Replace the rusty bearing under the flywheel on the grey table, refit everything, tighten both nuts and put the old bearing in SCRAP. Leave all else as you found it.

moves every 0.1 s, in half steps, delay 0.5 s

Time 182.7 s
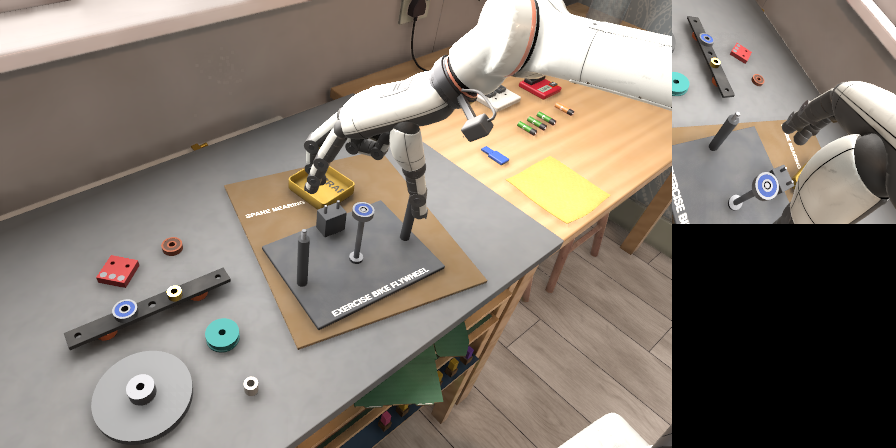C544 R520620388500600500405500531136t522485675i533648677m509647678r486557594l470555585e614545297

Rt502516502i501493502m499494501
Rt502515502i500493502m500494501
Rt502515501i499493502m500494501
Rt502514500i499493501m500494500
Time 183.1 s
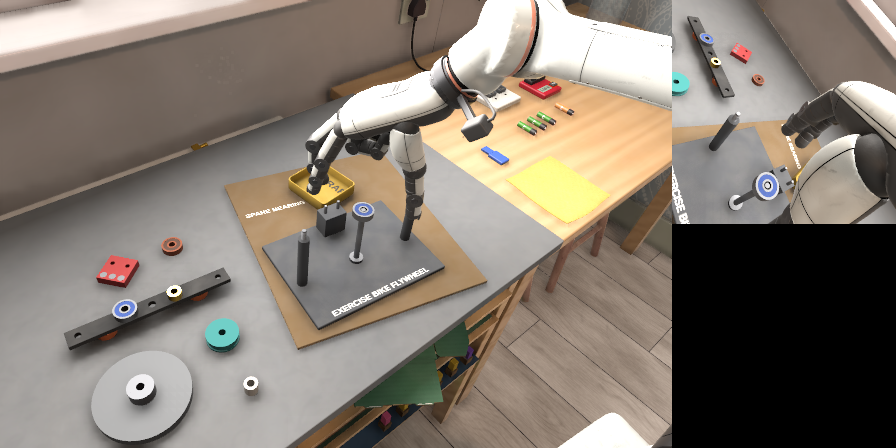C544 R520620388500600500405500531119t524499678i533642679m504637679r486557594l470555585e614545297

Rt502512500i499492501m500494500
Rt501509500i500492501m500494500
Rt501507500i500492501m500495501
Ri500492501m500495501
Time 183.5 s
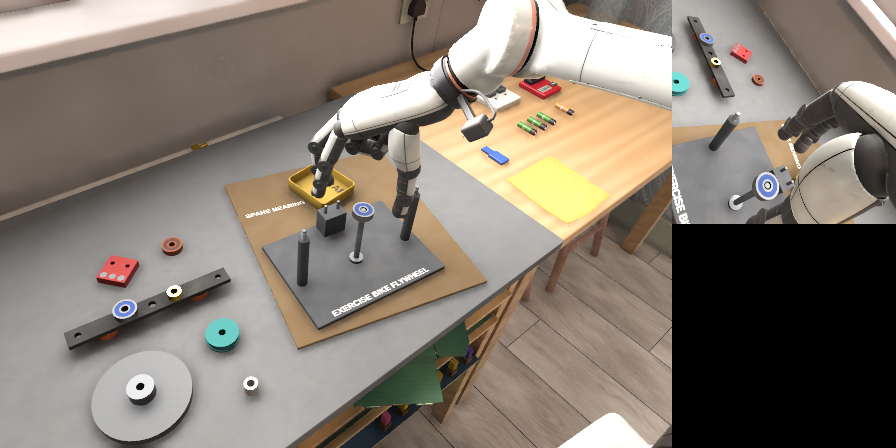C544 R520620388500600500405500531092t526517681i533633681m504629680r486557594l470555585e614545297

Rt495473497i501518496m505497497
Rt493468496i501517495m505493497
Rt494477496i501511496m504489498
Rt497497498i501497498m501488500
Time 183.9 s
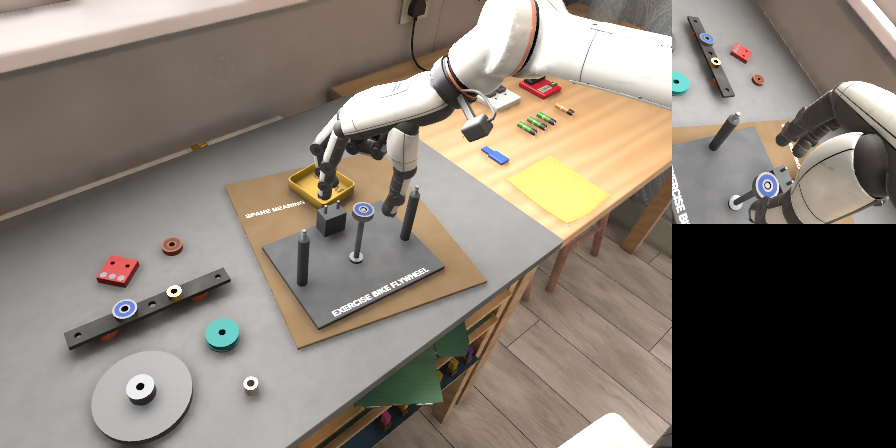C544 R520620388500600500405500531070t528531681i532623683m504622680r486557594l470555585e614545297

Rt499508499i500491499m500488500
Rt500511500i500490500m500488500
Rt500511500i500489500m500488500
Rt500511500i500488500m500488500
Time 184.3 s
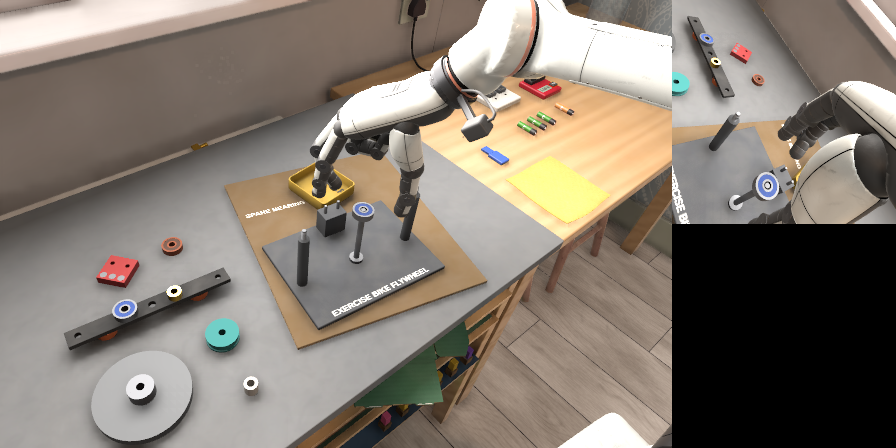C544 R520620388500600500405500531099t522504678i533635679m509614678r486557594l470555585e614545297

Rt500510500i500489500m500487500
Rt500510500i500489500m500493500
Rt500510500i500488500m500494500
Rt500511500i500488500m500497500
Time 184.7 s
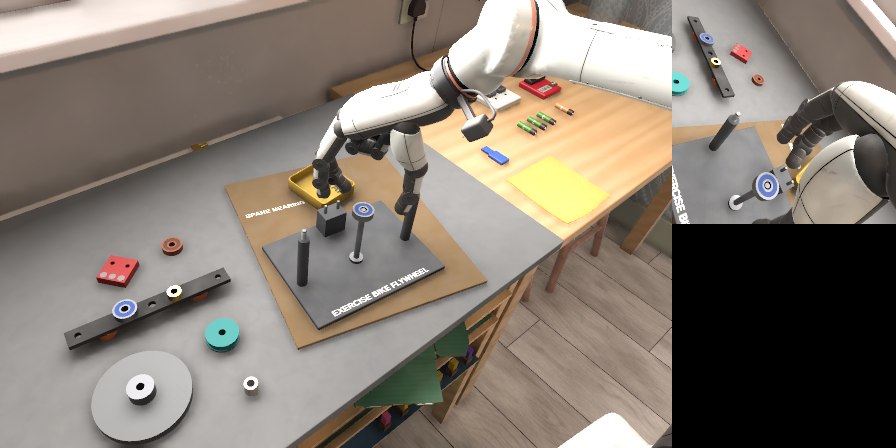C544 R520620388500600500405500531074t521515677i534623678m509598678r486557594l470555585e614545297

Rt500512500i500487500
Rt500512500i500487500
Rt500512500i500487500
Rt500511500i500487500
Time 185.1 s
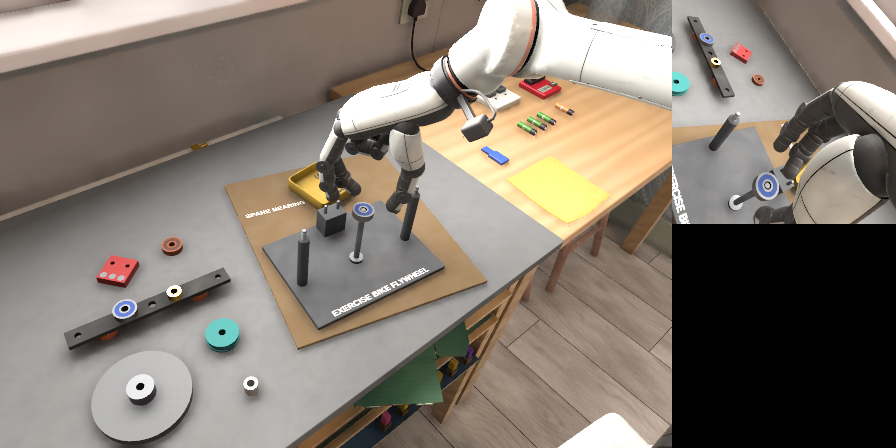C544 R520620388500600500405500531049t521527677i534609678m509587678r486557594l470555585e614545297

Rt500504499i500498499m500498499r500500499l500500499
Rt500502500i500497500m500499500r500499500l501500500
Rt500503499i500497499m500499499
Rt500509498i499493499m500497499r500500498l501501498
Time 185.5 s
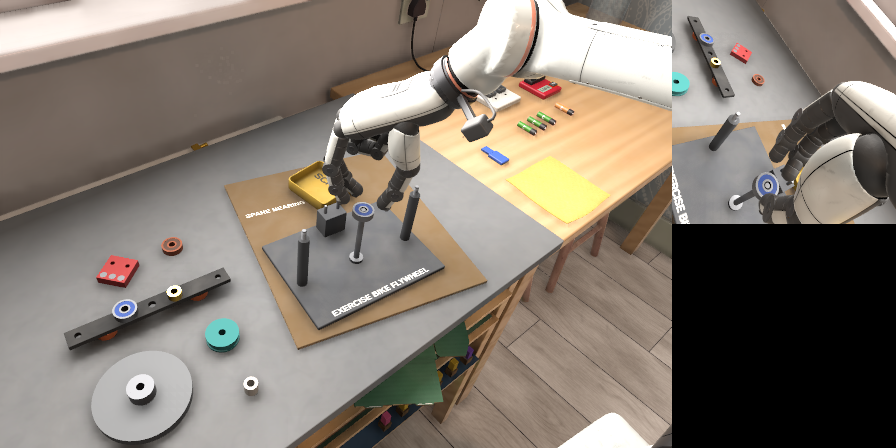C544 R520620388500600500405500531025t522542677i534592678m509584678r486557594l470555585e614545297

Rt500502500i500498500m500501500r499500500l500501500
Rt500503499i500499500m500499500r500500499l500500499
Rt500496501i501501501m500502501r500500501l500500501
R498512496
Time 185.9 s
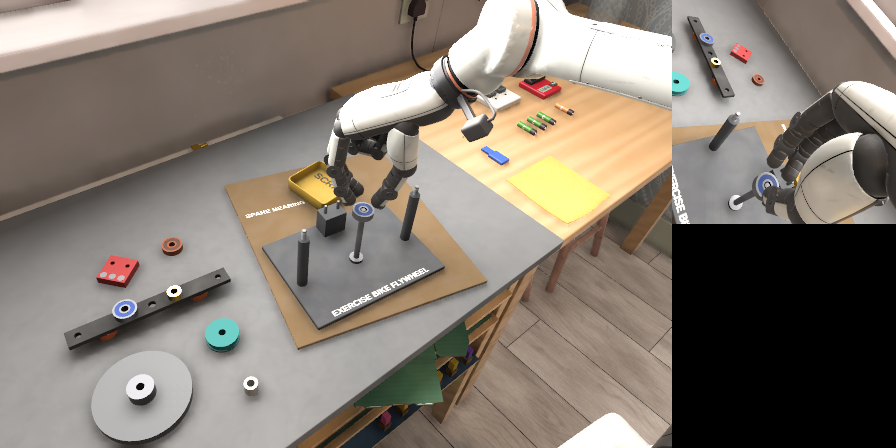C544 R520620388500600500405500531016t522547677i534586678m509583678r486557594l470555585e614545297

R500522497l500500501
R500530497
R498532496
R498536496
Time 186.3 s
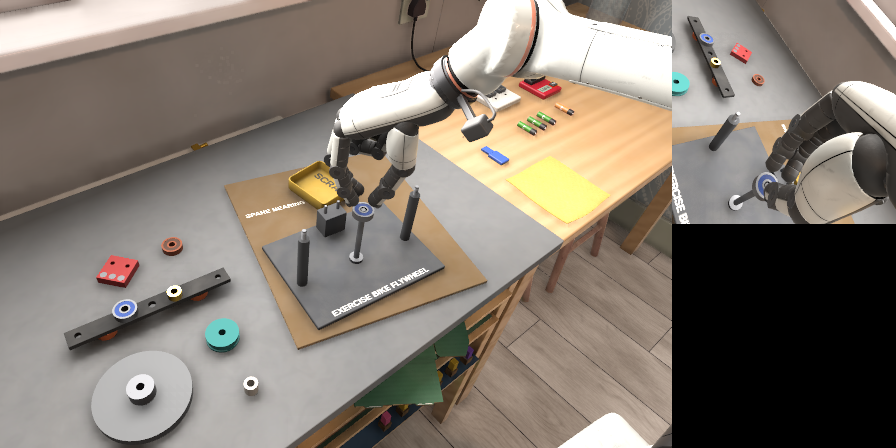C544 R520620388500600500405500531009t522552676i534583678m509582678r486557593l470556584e614545297

R500548494m500502501
R501558496i499501500
R501564496t500501500m500503502
R501574496
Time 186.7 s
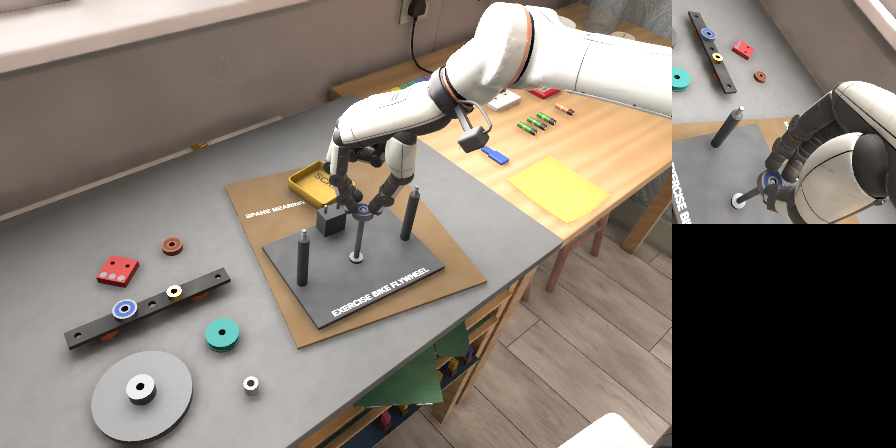C544 R520624388500600500405499531012t521549676i534583678m509582677r486557594l470556585e614545297

R501578496m500503502
R500562497
R498548496m500503502
R498538496t500500501
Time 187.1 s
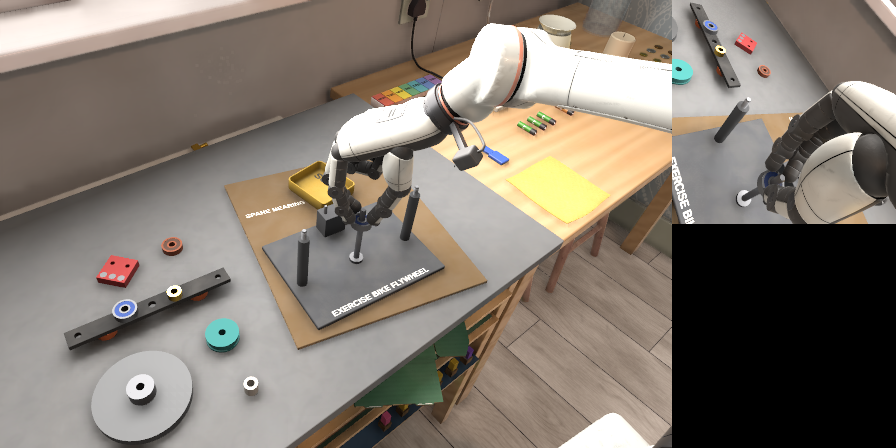C544 R520632388500600500405500531013t521549676i533584678m509582677r486557594l470556585e613545299

R501542496
R501546496m501504502
R501542496
R503542494m501505504
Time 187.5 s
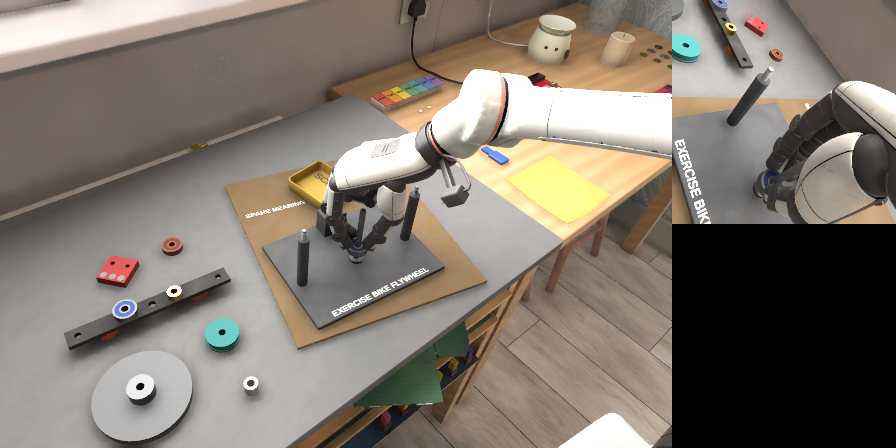C544 R520644388500600500405500531013t521549676i533584678m509583677r486557594l470556585e611545302

R501538493
R501522493m500506505
R501508493t498502499m500507505
R503506494
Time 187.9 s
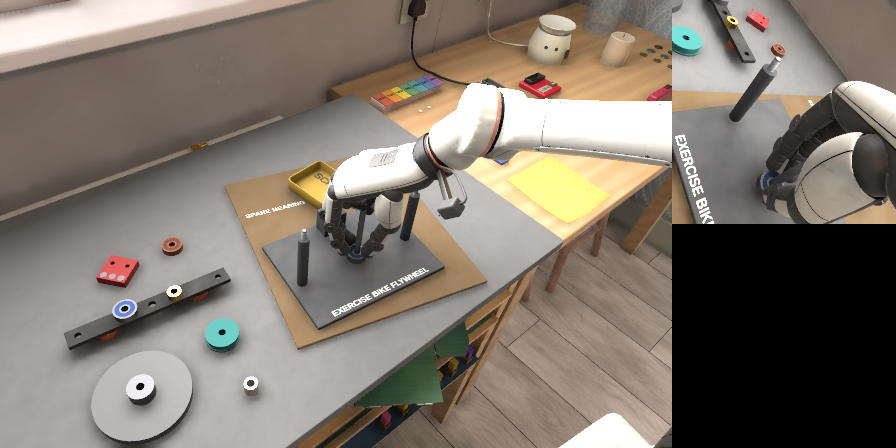C544 R520647388499600501405499531013t522549677i533584678m509582676r486557594l470556585e610545303

Rm500508504
R500508494m500508504
Rt501499500
R498506496t501496500i501502500m500510504
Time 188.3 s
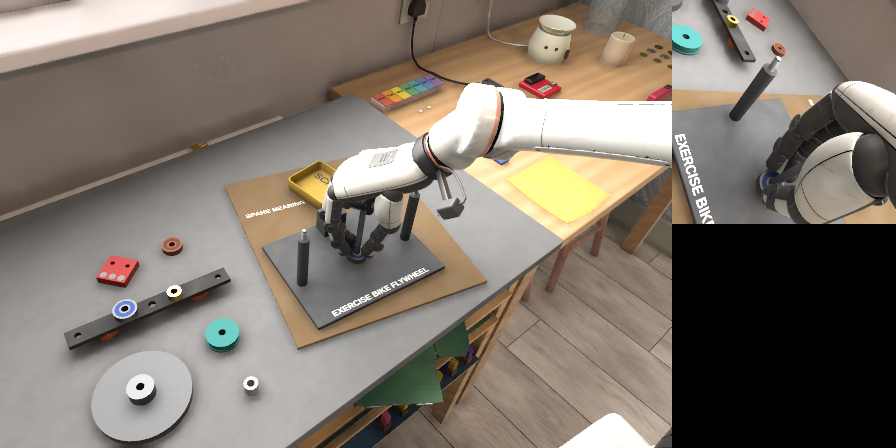C544 R520647388500600501405500531012t522549677i533584678m509582677r486557594l470556585e610546302

R498494496t501491501i501507500m501517504
R498476496t500486501i500513500m501525503
R498442496t500486500i500513500m500518499
R500412497m500503497
R500398497m500495498
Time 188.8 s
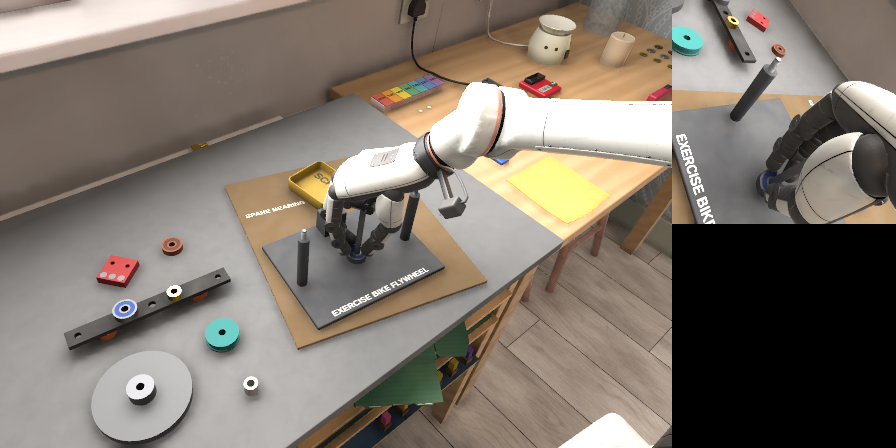C544 R520647388500600500405500531012t521550676i533584678m509582678r486557594l470556585e611546302

R496400496t500499500m500494499
R483420489500504500500m500497499
R464446483499510499500
R436474472499516499500
